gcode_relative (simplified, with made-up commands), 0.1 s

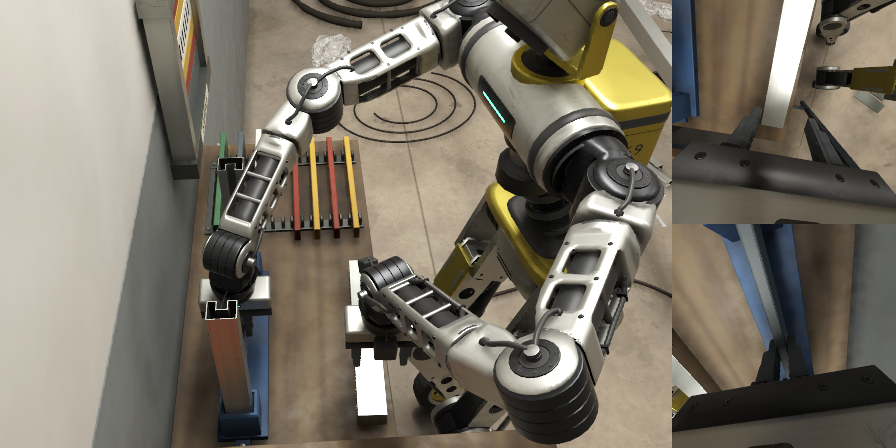R 516 12 803, -2 -9 -100, 98 -20 0, 12. L 321 161 857, -3 -12 -99, -97 23 0, 61. Base. Camera 548 744 1790, -18 -67 -72, -97 26 0

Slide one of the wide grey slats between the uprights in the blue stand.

T1 G91 G1 X0.0 Y-0.1 Z-3.7 A0.0 B0.0 C0.0 S0.0
